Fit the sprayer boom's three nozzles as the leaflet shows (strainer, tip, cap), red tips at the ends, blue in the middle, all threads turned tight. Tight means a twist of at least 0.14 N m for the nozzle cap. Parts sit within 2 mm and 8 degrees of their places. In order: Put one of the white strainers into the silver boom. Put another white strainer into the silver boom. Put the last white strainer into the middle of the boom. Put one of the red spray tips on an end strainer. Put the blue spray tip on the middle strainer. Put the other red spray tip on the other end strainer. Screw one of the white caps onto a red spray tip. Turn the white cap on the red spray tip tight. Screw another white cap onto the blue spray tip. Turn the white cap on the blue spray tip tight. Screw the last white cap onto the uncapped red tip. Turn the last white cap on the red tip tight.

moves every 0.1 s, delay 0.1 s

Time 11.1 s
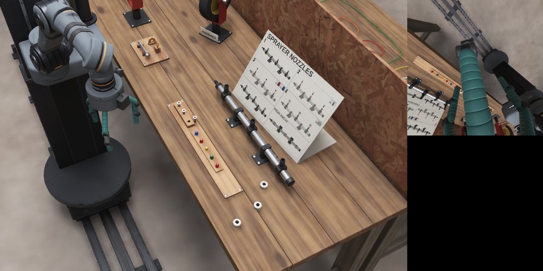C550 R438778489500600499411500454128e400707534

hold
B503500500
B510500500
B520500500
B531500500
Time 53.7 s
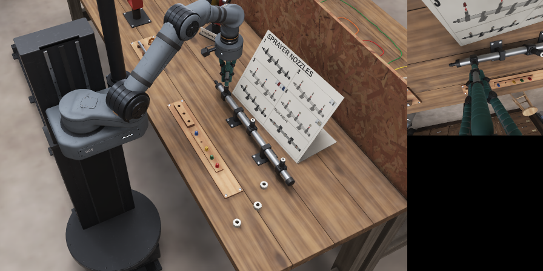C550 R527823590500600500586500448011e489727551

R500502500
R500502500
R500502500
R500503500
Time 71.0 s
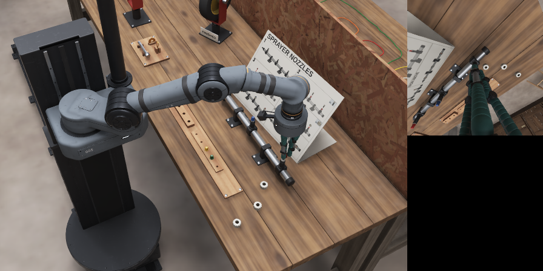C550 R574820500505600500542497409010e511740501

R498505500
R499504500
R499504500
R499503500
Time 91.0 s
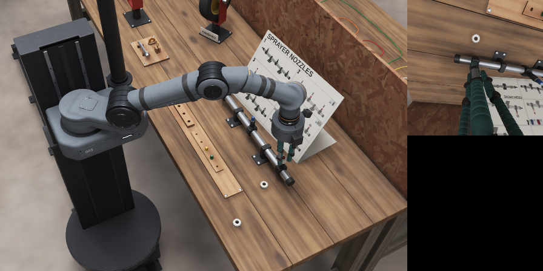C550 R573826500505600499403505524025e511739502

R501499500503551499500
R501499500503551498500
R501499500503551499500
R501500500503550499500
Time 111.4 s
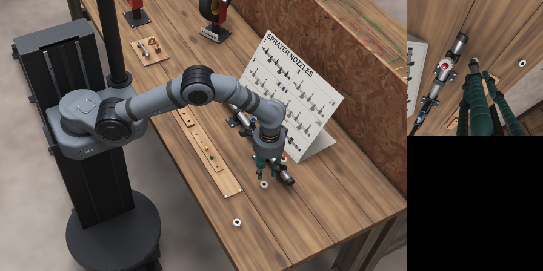C550 R558834490505600502528500404039e502733490

R501522500499463499500
R501518500499468500500
R501511500499481500500
hold
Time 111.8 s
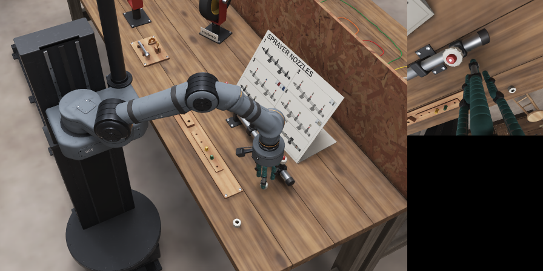C550 R558844490505600502574498433040e504739489

hold
hold
R499505499
R499511499
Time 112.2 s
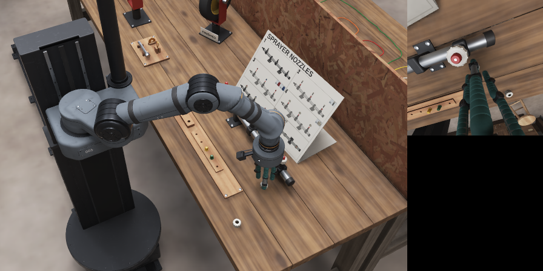C550 R558844490505600502578497437040e505740490

R500512499
R500510500
R501508500
R501505500
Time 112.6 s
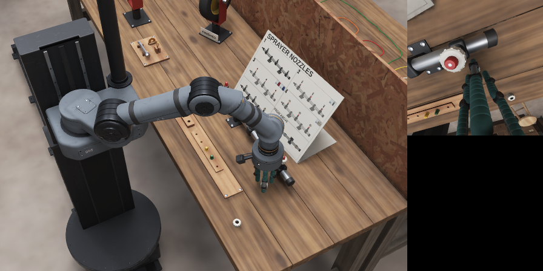C550 R558849490505600502578498437040e506742489

R500502500
hold
hold
R500500500500500500479
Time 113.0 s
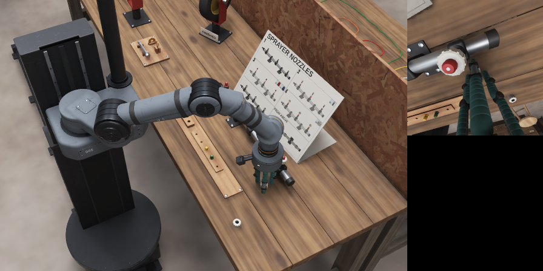C550 R558850490505600502578497437039e506743489

hold
hold
hold
hold
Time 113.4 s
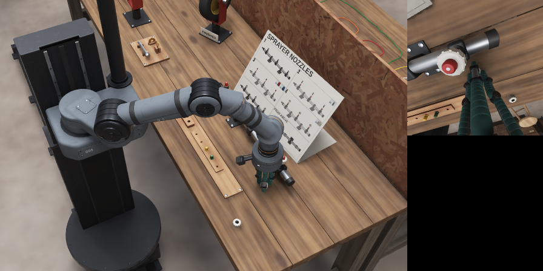C550 R558850490505600502578497437026e506743489

hold
hold
R500500500500500500504
hold
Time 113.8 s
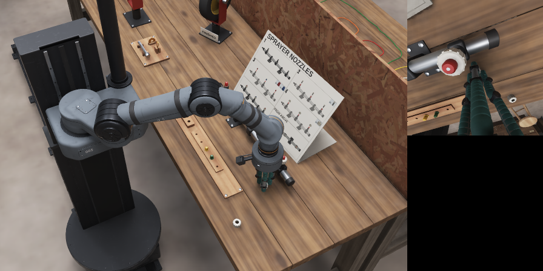C550 R558850490505600502578497437025e506743489

hold
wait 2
R500492500
R500482500
R499473500
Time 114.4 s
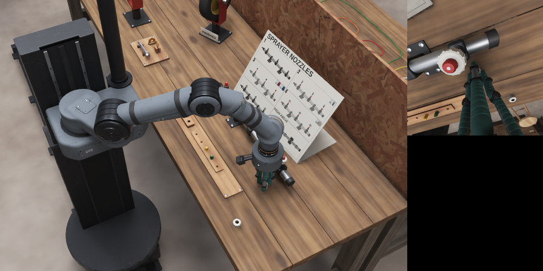C550 R558850490505600502578497437025e506742489

R499468502
R499464510
R498462520
R496467532
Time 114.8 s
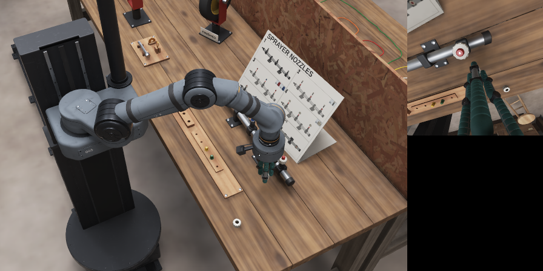C550 R558838491506600502577497437025e502734490

R495474541
R495479544
R495481545
R494481545
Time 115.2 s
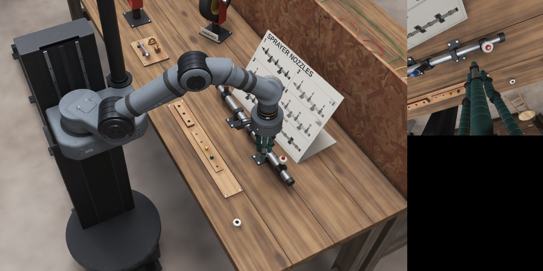C550 R556823508505600502578497437025e498726500

R494481546
R495482546
R496485543
R496491538
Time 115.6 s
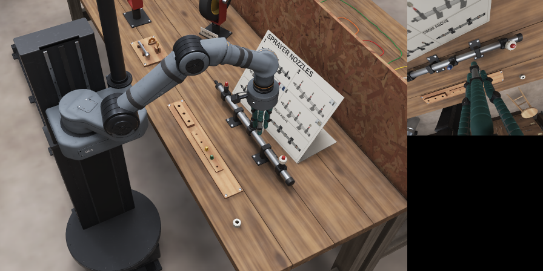C550 R554815528505600502578497437025e496723511

R496497533500500500500
R497502526
R498505519
R499504510
